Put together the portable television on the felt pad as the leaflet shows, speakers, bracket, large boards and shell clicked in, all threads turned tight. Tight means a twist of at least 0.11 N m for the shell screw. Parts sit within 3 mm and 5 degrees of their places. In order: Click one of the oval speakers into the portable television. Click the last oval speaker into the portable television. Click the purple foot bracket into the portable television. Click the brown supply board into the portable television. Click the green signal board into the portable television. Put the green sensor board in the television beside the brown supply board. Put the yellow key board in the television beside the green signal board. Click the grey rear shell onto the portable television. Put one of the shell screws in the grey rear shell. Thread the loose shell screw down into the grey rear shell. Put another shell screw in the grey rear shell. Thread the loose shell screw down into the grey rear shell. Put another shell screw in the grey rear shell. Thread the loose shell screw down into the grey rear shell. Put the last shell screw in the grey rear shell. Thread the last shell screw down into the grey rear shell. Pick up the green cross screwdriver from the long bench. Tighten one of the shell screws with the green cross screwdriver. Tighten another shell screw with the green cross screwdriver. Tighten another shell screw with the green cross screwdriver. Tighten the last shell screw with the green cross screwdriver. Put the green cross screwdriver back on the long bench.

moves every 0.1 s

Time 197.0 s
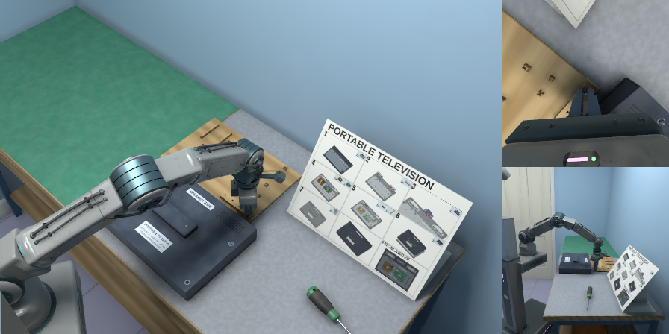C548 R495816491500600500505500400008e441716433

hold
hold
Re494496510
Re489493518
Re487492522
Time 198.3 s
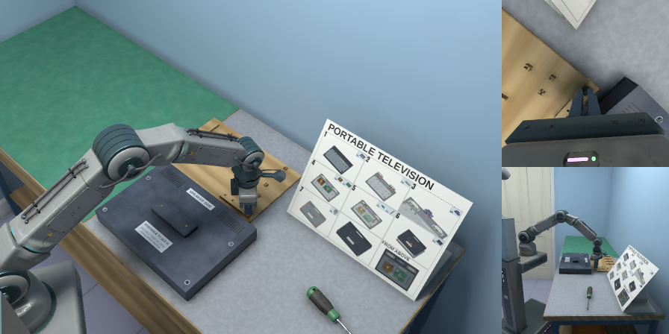C548 R495814491500600500505500400008e430711450

R499482498500498500500
R496479493500491500500
R491478486500481500500
R484478476500468500500
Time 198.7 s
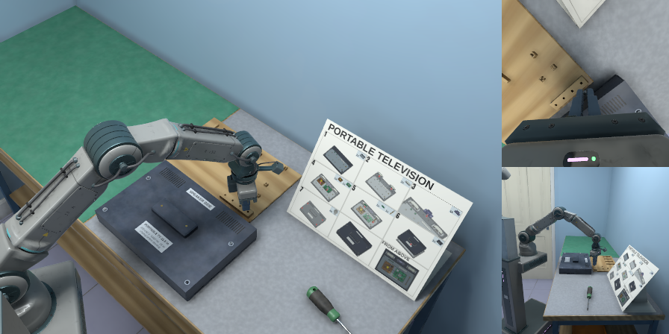C548 R492805487500600500523500403008e428705446

R479479468500456500500
R476482462500449501500
R475487460500446501500
R474493460499445500500
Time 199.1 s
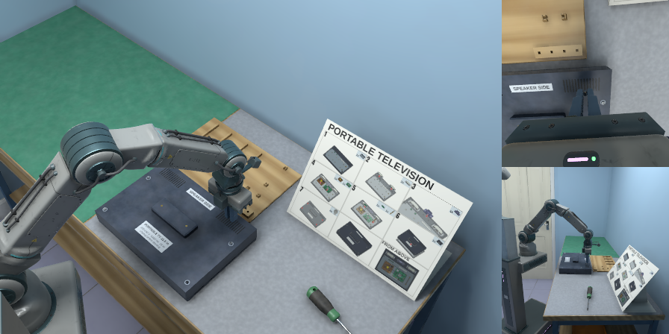C548 R483799471500600501582500442008e423692432

R474497460500445500500e489479462
R474499460500444500500e490483461
R475500460500444500500
R474500461500445500500
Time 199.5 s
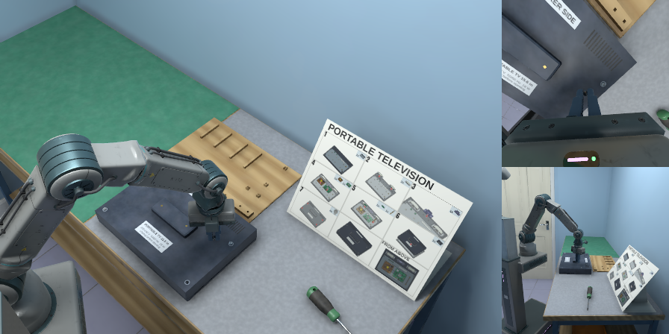C548 R472799455500600501599499517008e418684416

R474501461500445500500
R474502460499444500500
R475503460499445500500
R476504463500448500500e486493468
